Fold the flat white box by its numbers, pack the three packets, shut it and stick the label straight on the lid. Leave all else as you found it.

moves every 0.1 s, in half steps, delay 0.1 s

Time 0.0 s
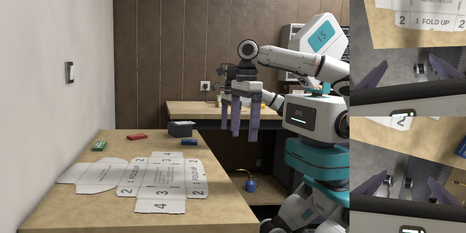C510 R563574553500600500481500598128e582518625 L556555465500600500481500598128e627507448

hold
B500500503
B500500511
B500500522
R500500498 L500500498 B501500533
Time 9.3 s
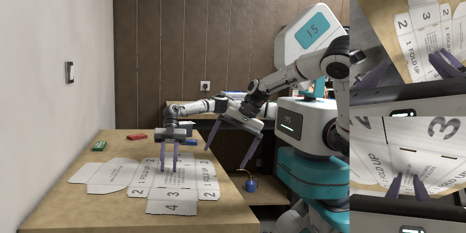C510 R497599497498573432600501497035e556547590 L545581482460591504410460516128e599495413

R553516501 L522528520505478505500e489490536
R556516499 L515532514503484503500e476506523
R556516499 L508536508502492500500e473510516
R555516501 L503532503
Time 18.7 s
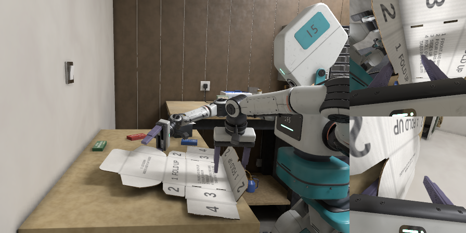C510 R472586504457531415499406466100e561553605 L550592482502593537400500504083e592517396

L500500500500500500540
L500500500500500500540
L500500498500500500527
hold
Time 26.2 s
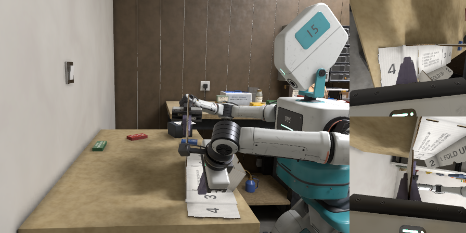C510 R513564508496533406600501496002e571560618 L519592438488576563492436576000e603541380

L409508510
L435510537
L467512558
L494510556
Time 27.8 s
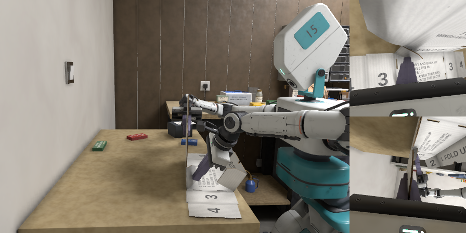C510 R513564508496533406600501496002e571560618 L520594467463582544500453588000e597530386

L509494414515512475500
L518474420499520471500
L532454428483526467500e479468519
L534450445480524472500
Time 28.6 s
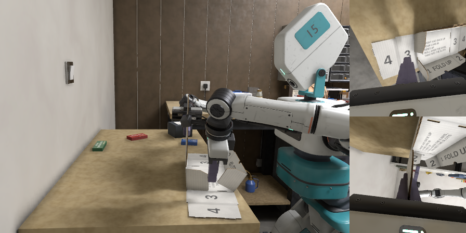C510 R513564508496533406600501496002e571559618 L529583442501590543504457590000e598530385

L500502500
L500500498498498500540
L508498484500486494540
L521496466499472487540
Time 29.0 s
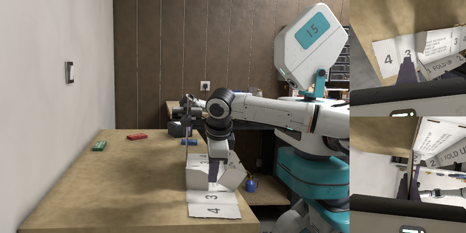C510 R513564508496533406600501496002e571559618 L530583441502591542502458591000e598530385

R500510502500498498500 L535492449499454479540
R500506506499498498500 L545488435499438471540
R500500510496500499500 L548486432499432469540e558506473
R499494514492500498500 L548484438499434469539
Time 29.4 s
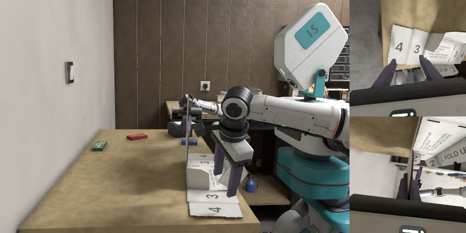C510 R513564508497532405600501497002e571560618 L538581429501591542460462583082e607532380

R498486516490500500500 L547480444498434468500
R498482516489500501500 L544484447498432467500
R500482515489500501500 L537498458498432468500
R501484513488500499500 L531516468498434468500
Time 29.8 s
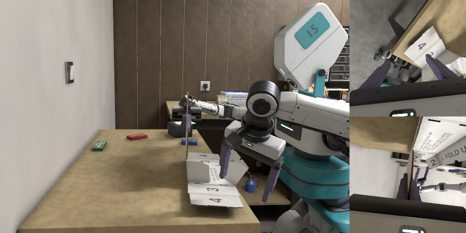C510 R513561512497526403600500497002e573562620 L548578416501591542417477551110e618534375

R500488510490500500500 L523536481499434469500
R499492506 L515552491499440471500e522516493
R500496502496500501500 L508558508499460481500
R500498502 L502554523500482492500
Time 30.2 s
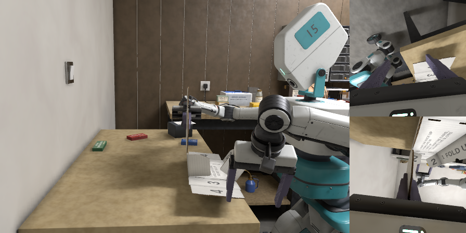C510 R513559513497521402600500497002e574563621 L552587413502591541400498508110e623539373

L501536537
R499502498500500500500 L501514544
R499514487506500501500 L501494537500500500500
R500526477514500501500 L500486525
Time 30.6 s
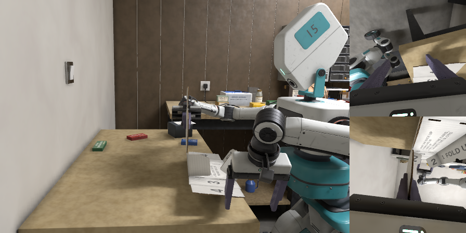C510 R513560514497523403600499497002e574563621 L553593421502591541400500504110e623540373

R501528469515502500500 L500484518
R501528471513502499500 L500484516
R500518482508500500500 L500482516
R500512492 L500480518500500502500
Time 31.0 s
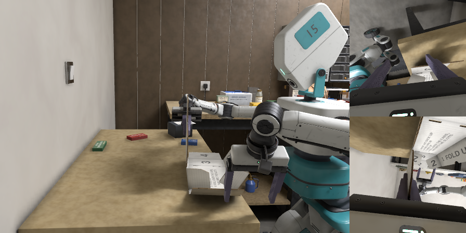C510 R513564508497533406600500497003e571560619 L553589425502591541400500503110e622539373

L497470536499500512500
L496462557500502525500
L498472574498502534500
L498486582495500538500
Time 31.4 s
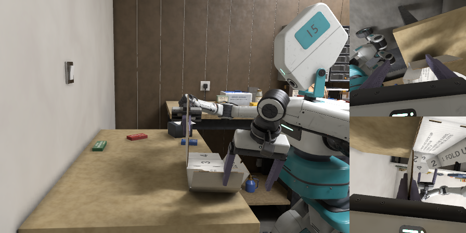C510 R513564508498533406600500497003e571560618 L552583434490591540401487503110e623538373

L495494585497500538500
L497502588502502533500
L502518591502504523500
L493514585501502519500
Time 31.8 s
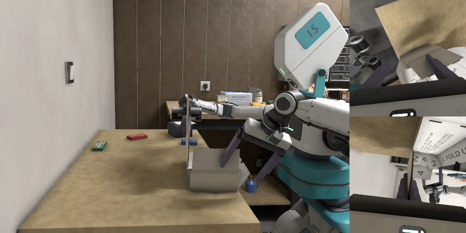C510 R513564508498533406600500497003e570560618 L552581453465585538408461503110e626539373

L472508553
L451506523501502502500e459470517
L438506507e461474517
L441508506e461478517
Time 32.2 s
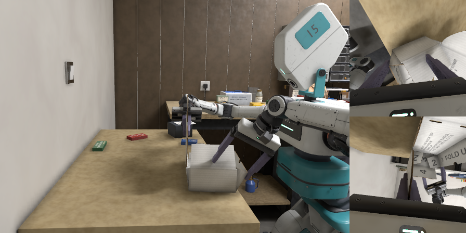C510 R512565508496533406600500496003e571560618 L545583463459583539411454503110e618533376

L458516512
L477524519498502500500
L487520511492514500500
L489512495484528500500
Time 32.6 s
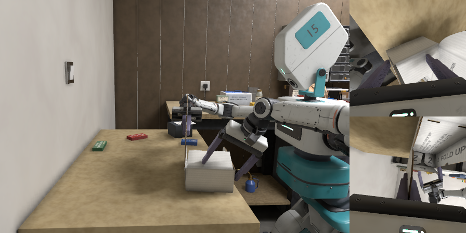C510 R512564508496533406600501495003e571560619 L539586466460583538411455506111e611529379

L489506479476544498500
L491504469470552497500
L490504475472544495500
L487506484479530493500
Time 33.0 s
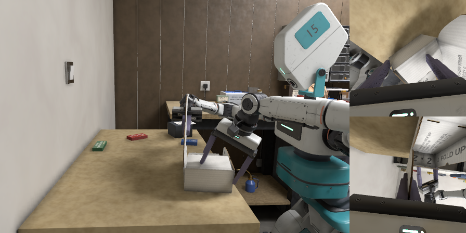C510 R512564508495533406600500494003e571560619 L537586462473590534418460540110e605527382

L477508500484514488500e455472538
L466514514488504483500
L472528514483500484500
L486542507479502484500
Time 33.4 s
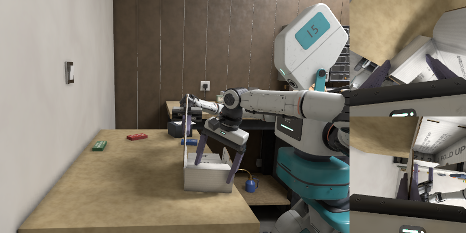C510 R512564508495533406600501495003e571560619 L532587464484595526420472552110e596523390

L495552503477502486500
L498556501477506486460
L499540498482526491460
L496520491488546497460
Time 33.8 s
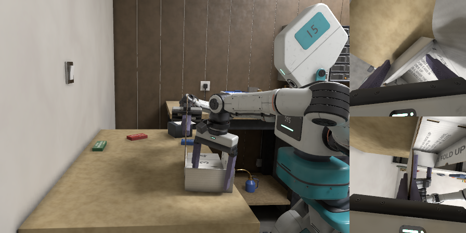C510 R512564508496533406600501496003e571560619 L531596465493599510421488561110e585520400

L493506488492556498500e487506509
L492504490492558498500e487504511
L494504492492558498460e487506511
L494504492492558498460e487508511
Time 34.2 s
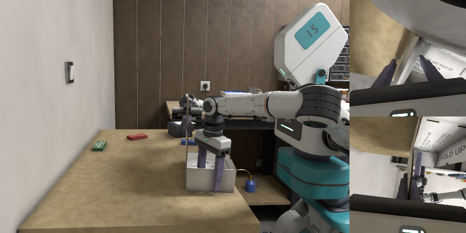C510 R513564508497533406600500497002e571560618 L530598463497600506454493588061e582522403

L494504490492558498460e487506511
L495506488492556498471
L494508492492542498500
L492508500496526499494
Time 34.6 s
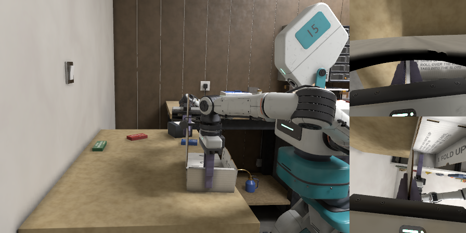C510 R513564508497533406600501497003e571560618 L529597461500600501495499600011e580523405

L492508500500512500495
L494508500502502500495
hold
hold
R498502500500500500500
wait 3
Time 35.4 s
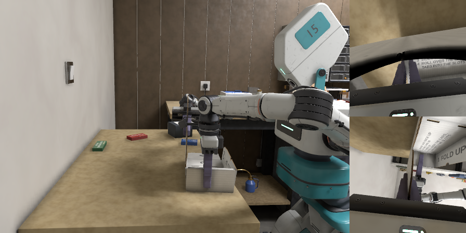C510 R513564508496533406600500496002e571560618 L528597461500600500504500600009e579524406

R498502500500500500527 L498508501500498500508
hold
hold
hold
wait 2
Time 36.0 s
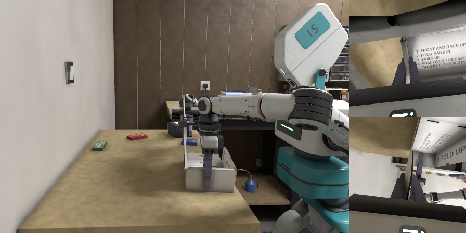C510 R512565508496533406600500496029e571560618 L528597461500600500504500600009e578524406

hold
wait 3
R500500508
R501498527502498499500
R502492550
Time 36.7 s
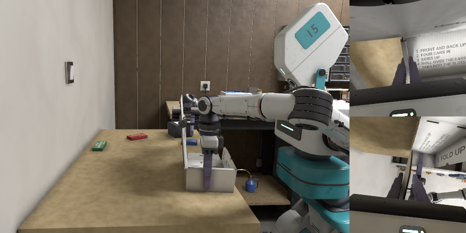C510 R513564509496533406600500496029e571560619 L528597461500600500504500600009e578524406

R500478574
R500470593
R500464599
R505468594
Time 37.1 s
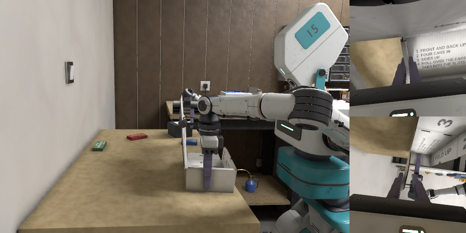C510 R513559526497534406600500496029e577558625 L528597461500600500504500600009e578524406

R514476578502500500500
R531490557506504500500
R559510527511508499500
R578526495513512499497
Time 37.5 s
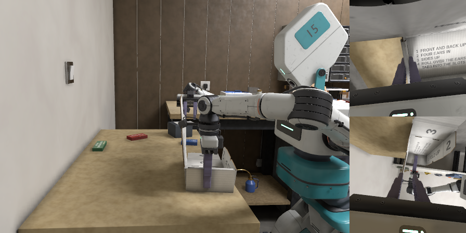C510 R519555542494537407600500494029e585556632 L528597461500600500504500600009e578524406

R578534460513516497500e561484536
R563536429511518497500
R541532403509518498500
R526528389507518498500
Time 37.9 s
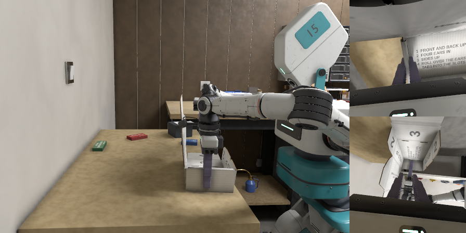C510 R534562531483546413598500481027e598554639 L528597461500600500504500600009e578524406

R519526383507518498497
R519524381507520498500
R521524382505520497497
R521524384504520499500
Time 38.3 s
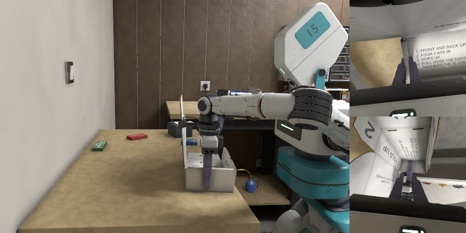C510 R539568505472550418595499467020e584550631 L528597461500600500504500600009e578524406

R517526383504520499497e406472390
R515526382504518499500e411480371
R508524386504516499497e424490366
R502520391502512499500e442500368
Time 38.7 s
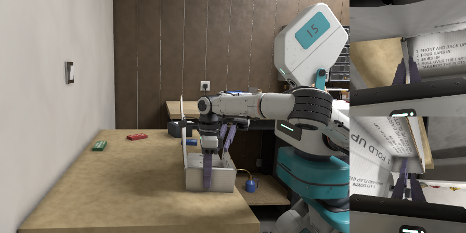C510 R543573480462553424589500455014e564545609 L528597461500600500504500600009e578524406

R496520400e461504383
R491522419
R491528452
R494534482
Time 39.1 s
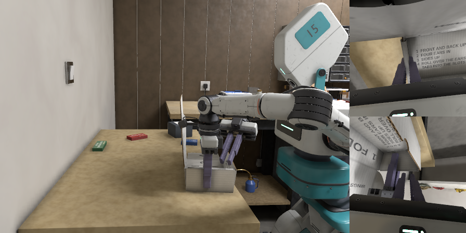C510 R542578461460554426588500452014e555545585 L528597461500600500504500600009e578524406

R495536495500500500497
R498540501
R498548501
R498552501
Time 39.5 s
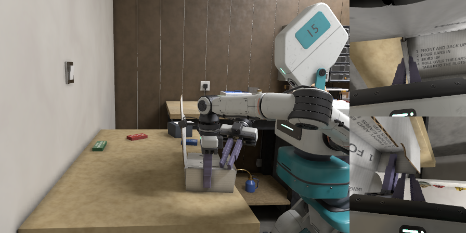C510 R542580459459550424588500452015e554550584 L528598461500600500504500600009e578524406

R496554501 L498506501
R496554501
hold
hold
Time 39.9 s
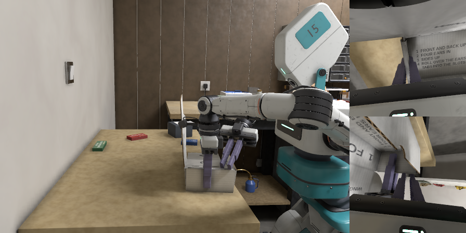C510 R542580459458549423588500452013e554552584 L528598461500600500504500600009e578524406

hold
hold
R496558501 L498506501500498500506
R496562501 L498506501500498500510
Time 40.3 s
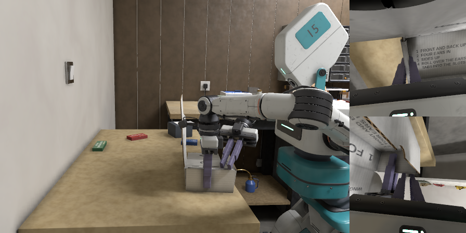C510 R542580459458549423588500452013e554552584 L528598461500600500504500600009e578524406

R496564501515502491500 L498506501502498500504
hold
hold
L498506501500500500497
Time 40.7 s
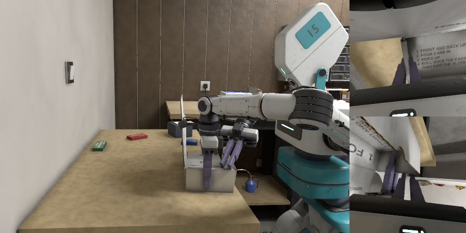C510 R542580459457548423588501452013e554552584 L528598461500600500504500600014e578524406

L496502499500500500497
L496502501500498500497
hold
hold
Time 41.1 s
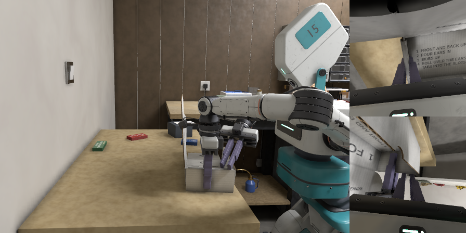C510 R542580459457548423588501452014e554552584 L528598461500600500504500600009e578524406

hold
L496502501500500500506
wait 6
R496538507e500484494 L496502501500498500490e500498502
R496514516516500492486e501464504
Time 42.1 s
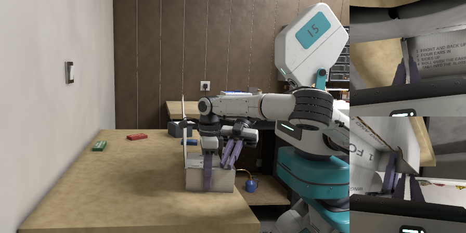C510 R542580459457548423588501452014e554552584 L528598461500600500504500600009e578524406

R501486531517492498500e508448527
R508466551517482506500
R517468572520466517500 L498502500
R527492591529452526500
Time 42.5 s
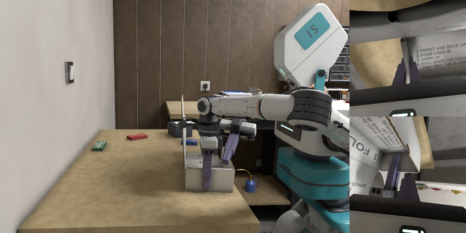C510 R543576465462555425590505458000e556543590 L528598461500600500504500600009e578524406

R530506602530444530500
R532508603530442530500
R532508603530442530500
R534508601530442530500
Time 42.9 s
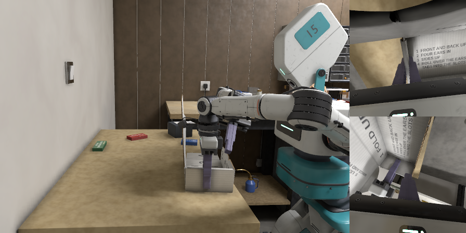C510 R550575486479564426596530498000e567538611 L528598461500600500504500600009e578524406

R534510601532440531500
R534510603532440531500
R534508605532442531500
R533512601530444528500e540502539
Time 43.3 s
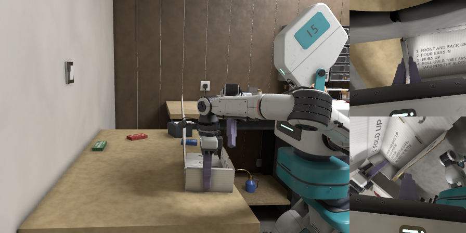C510 R557576508493576435577546545000e577540624 L528598461501600500503500600009e578524406

R525524581525454523500e531502526
R519540554518466517500e520510517
R511564523512480509500e506520510
R500580500e495528503
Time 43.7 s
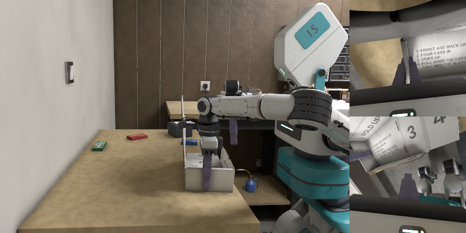C510 R564581525498585448548547574000e585542631 L528598461500600500503500600009e578524406

R487564501e499524504
R475538517
R448516526
R423504526
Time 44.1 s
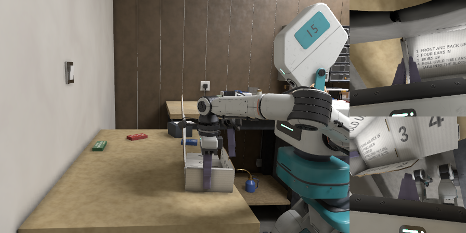C510 R561594527499587450545545577000e585547632 L528598461500600500503500600009e578524406

R416498498
R422496464
R445496433e437486439
R471498417
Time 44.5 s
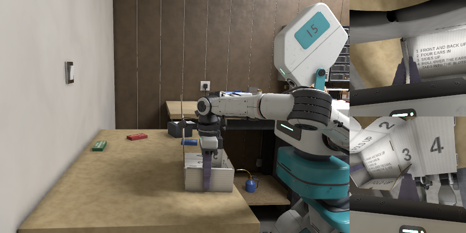C510 R545594527500587450545545577000e579548627 L528598461500600500502500600009e578524406

R509500414
R532502430
R507500487
R474500547
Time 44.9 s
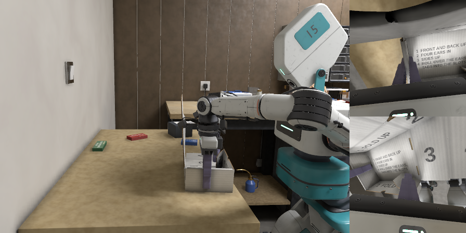C510 R544594510499587451545545577000e568545614 L528598461500600500504500600009e578524406

R474500580498500501500
R487498583497498503500
R478496581494490515500e561510563
R456494576489484526500
